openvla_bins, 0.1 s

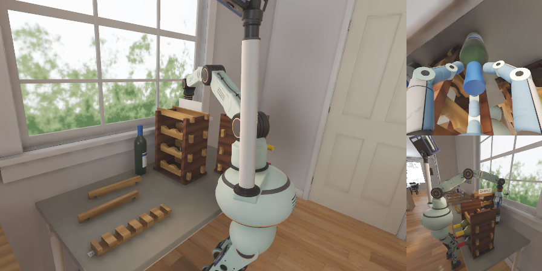R -109 -92 1548, -7 95 30, 98 12 -16, 36, tips 0 -28 146, 22 13 145, -22 13 145. Base. Camera 663, 7 -95 -30

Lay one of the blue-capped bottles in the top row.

128 130 129 128 128 128 65 128 130 127 124 126 127 131 126 127 128 128 128
